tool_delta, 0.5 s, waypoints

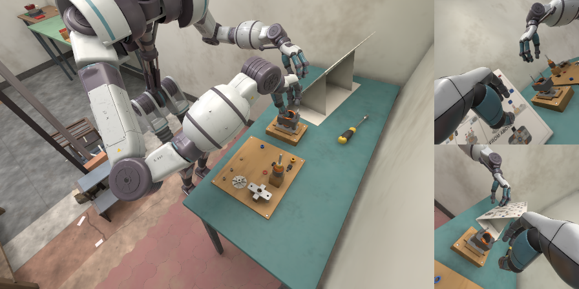R 205 509 590, 32 95 -6, 60 -15 78, 40, tips 21 28 154, 34 88 155, 9 88 155. L 308 566 871, 22 79 -57, -27 61 74, 40, tips 21 -28 153, 30 -89 155, 6 -89 154. Base. Camera 1524, -9 76 65, 99 12 0

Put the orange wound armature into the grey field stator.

R438327495508515501496t500502500i500498500m500498499 L500500500500500500501t500500500i500500500m500500500 B500500500
